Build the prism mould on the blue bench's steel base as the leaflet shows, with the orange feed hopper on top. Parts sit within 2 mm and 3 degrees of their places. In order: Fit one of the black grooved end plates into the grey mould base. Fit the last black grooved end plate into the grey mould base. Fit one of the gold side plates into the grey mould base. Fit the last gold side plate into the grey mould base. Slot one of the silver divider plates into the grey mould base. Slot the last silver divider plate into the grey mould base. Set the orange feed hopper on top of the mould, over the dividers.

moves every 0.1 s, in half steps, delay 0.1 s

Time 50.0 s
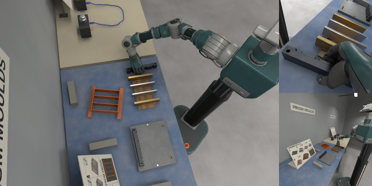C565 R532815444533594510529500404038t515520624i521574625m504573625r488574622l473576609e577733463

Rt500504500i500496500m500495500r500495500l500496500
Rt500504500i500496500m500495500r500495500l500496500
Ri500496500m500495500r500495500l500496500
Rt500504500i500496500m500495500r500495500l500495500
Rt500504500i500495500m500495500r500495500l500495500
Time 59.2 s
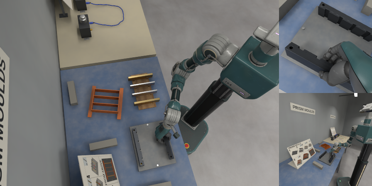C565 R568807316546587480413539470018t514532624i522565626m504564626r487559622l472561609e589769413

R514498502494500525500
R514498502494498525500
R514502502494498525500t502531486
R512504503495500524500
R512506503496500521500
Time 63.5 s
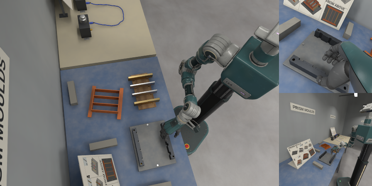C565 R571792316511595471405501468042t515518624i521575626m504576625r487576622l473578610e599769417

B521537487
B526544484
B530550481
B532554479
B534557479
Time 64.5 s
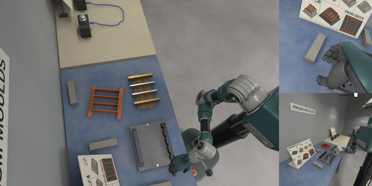C565 R580792267507595471402501482042t515518624i521575626m504576625r487576622l473578610e621769367

B525543484
B521536487
B516527490
B510518493
B505509496
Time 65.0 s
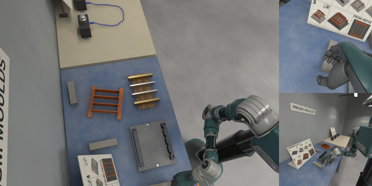C565 R582792249505595470401501486042t515518624i521575626m504576625r487576622l473578610e628769345

hold
hold
hold
hold
hold
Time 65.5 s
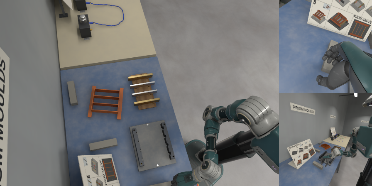C565 R582792249505595470401501487042t515518624i521575626m504576625r487576622l473578610e629769343

hold
hold
hold
R493500527498508501500t500504500i500495500m500496500r500496500l500498500
R484500558496518502500t500505500i500494500m500495500r500495500l500497500
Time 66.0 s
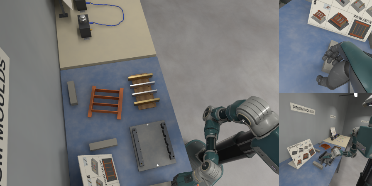C565 R582792248505595470401501487042t515518624i521575626m504576625r487576622l473578610e629769342

R477498585495526502500t500505500m500495500r500495500
R473498600495532502500m500499500r500497500l500495500e535472572
R471500605495534502500t501512497i499493498m500497499e536466571
R470500603495534502500t500501500i500498500m500499500l500498500e538462566
R470500603493534503500i500502500m500499500l500499500e542462560
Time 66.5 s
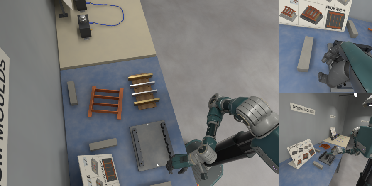C565 R574792273495594465401500514024t516529623i521566625m504570625r487570622l473572610e637763358

R468500604493534503500e542462554
R468500604495534502500i500502500e540462546
R470500603495534502500e539462537
R469500602495534502500e540464530
R469500602495534504500e537468523
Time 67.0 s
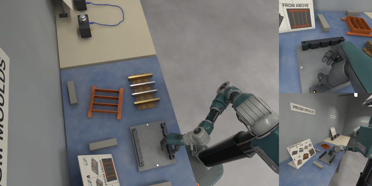C565 R565792301482591463410500543030t515525624i521569625m504570625r487570622l473572610e648753372

R467500602495536504500e534474518
R468502604495536504500e530478513
R467500602496534506500e526482508
R469500602498534505500e520488504
R469500602498534505500e513494501
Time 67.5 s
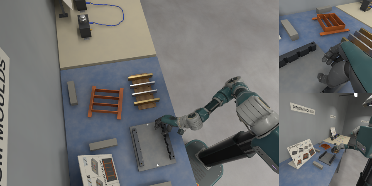C565 R555792329467588467428499569030t515525624i521569625m504570625r487570622l473572610e656746377

R467500602496534506500e508498499
R466500601496534506500e503502497
R466500601496536506500e496506495
R466500601498536505500e489510494
R468502600498534505500e482512495
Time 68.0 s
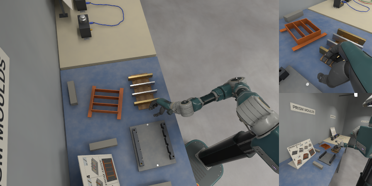C565 R546792358453585476453500588030t515525624i521569625m504570625r487570622l473572610e658745376

R469512593498532505500e480516494
R473524582498528505500e477520488
R483536554499518503500e482520484
R491542524501510502500e488518483
R497528503
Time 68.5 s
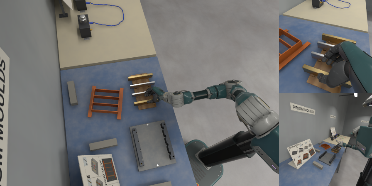C565 R539798379446583485474500597030t515525624i521569625m504570625r487570622l473572610e654749374

R501510497
R501500497500500500500
R501500497
R501502497
R506516499502502499500
R509530500501504497500
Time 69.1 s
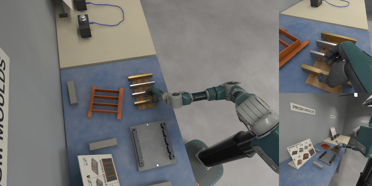C565 R539801379446583486476500597030t515525624i521569625m504570625r487570622l473572610e653751372

R506538499
R504540498
R502538499
R501532497e493508494
R501518497
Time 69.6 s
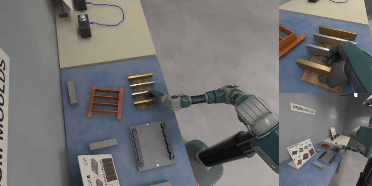C565 R541810379446584487477500597030t515525624i521569625m504570625r487570622l473572610e653754368

hold
hold
Rt500503500i500498500m500497500r500497500l500498500
Rt500505500i500496500m500495500r500495500l500495500
Ri500496500m500495500r500495500
Rt500504500i500496500m500495500r500495500l500495500
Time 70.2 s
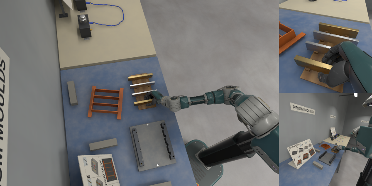C565 R541813379446584487477500597025t515527624i521567625m504567625r487567622l473569610e653754368

Rt500504500i500496500m500495500r500495500l500494500
Rt500504500i500496500m500495500r500495500l500494500
Rt500504500i500495500m500495500r500495500l500499499
Rt500504500i500495500m500495500r500495500
Rt500499500i500495500m500499500r500494500
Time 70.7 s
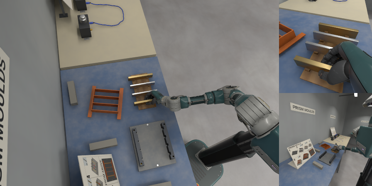C565 R541812379446584488477500597013t515532625i521561625m504560626r487560622l473563610e653754368

Rt500502499i500499500m500498499r500498499
Rt501512496i500496498m500496498r501497499
Rt502522492i499492496m501494497r501496498
R501498497t502527490i499488495m501493497
R499486498l500499500
R499470498m500492497
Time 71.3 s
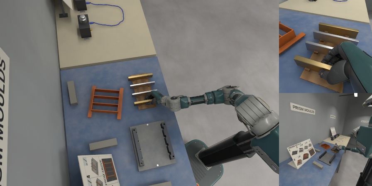C565 R541812379447584487477500597009t515534624i521558625m504558625r488558622l473564609e653754368

R499448498t503524490m500492496
R501438497r501494498e502480523
R503440497i500487495e499480522
R501452497e498486516
R501472497e498494510
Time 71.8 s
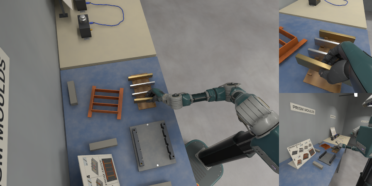C565 R541802379447584488477500597008t516535624i521559625m504558625r488556622l473563609e654751372

Re496496506
hold
hold
R504474485
R509454465
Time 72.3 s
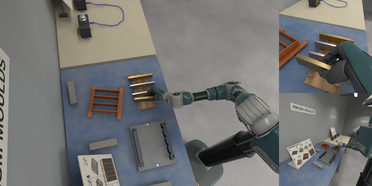C565 R540799379447584488477500597008t516535624i521559625m504558625r488556622l473563609e654750372

R514458434503498501500e502508490
R517478407503496501500e501520473
R519490391503496501500t501523490e500530461
R518494389503496501500e497532455
R519498391502496499500e487524471
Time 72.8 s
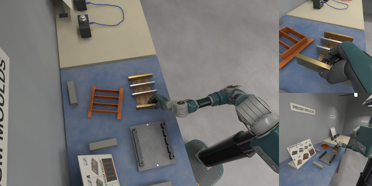C565 R544792361446583488475498597008t516535624i521559625m504558625r488556622l473563609e655754367

R520498393502496499500e477518482
R520498393503496501500e475520478
R520496393501496502500e471522474
R522496392500496500500e466524469
R522496392502496499500e465526461
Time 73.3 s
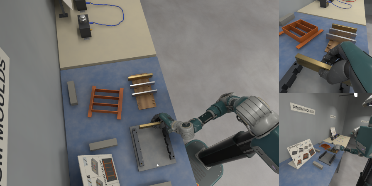C565 R548792332446583488472496596008t516535624i521559625m504558625r488556622l473563609e650761359

R520498393502496499500e455524463
R520498393503496501500e458524455
R521500394503496501500e471526441
R520504399500496500500e483524433
R515514425500496500500
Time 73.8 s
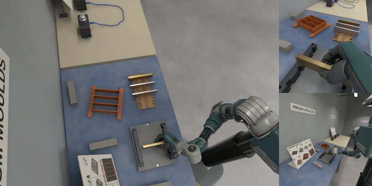C565 R553792304446584489470493595008t516535624i521559625m504558625r488556622l473563609e641768346

R510524458t500523490m501493497
R506518484
hold
hold
hold
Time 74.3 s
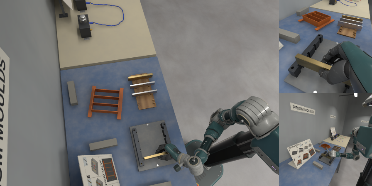C565 R554797293446584488468493595008t516535624i522559625m505558625r488556622l473563609e640770338

hold
hold
R506494499
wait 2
R504496500
hold
R503496501
R500502500502502504500
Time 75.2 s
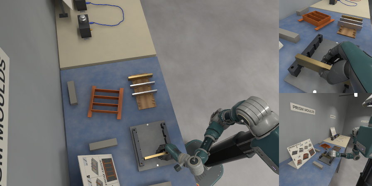C565 R555797293447584488468494594008t516535624i522559625m505558625r488556622l473563609e640770338

R495506498501504506500
R497510497501504506500
R497510499
R502508499e490500507
R504504500e484498514
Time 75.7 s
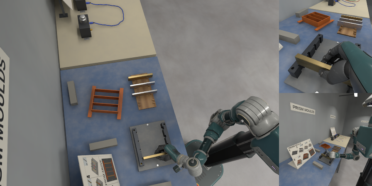C565 R553800293443582490470492595008t516535624i522559625m505558625r488556622l473563609e640770337

R507502501e483496516
R507498501e485496515
R507498501502500499500e490498507
R507500501501500497500e495500502
R507500501500500496500
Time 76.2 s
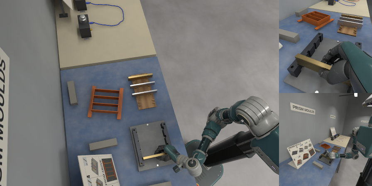C565 R553801293443582490470491595008t516535624i522559625m505558625r488556622l473563609e636770340

R505500502500500496500
R504502500
R504502500503500497500
R504500500
R504498500
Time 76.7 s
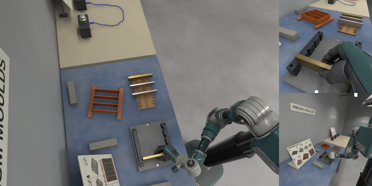C565 R553802293446584490470492595008t516535624i522559625m505558625r488556622l473563609e636770339

hold
hold
R504512500
R504528500
R504534500
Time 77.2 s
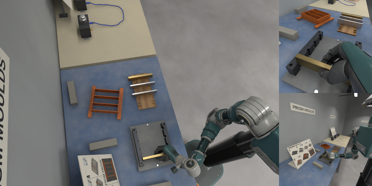C565 R553804292447584491470491595008t516535624i522559625m505558625r488556622l473563609e636770339

R503532503t499518494i499489496m500496498r500497499
R503520501t500506498i500496499m500499499r500499500
Rt500499500i500501500m500501500r500501500l500501500
R503504501499500498500i500502500m500502500r500502500l500502500
Rt499499500i500502500m500502500r500502500l500503500
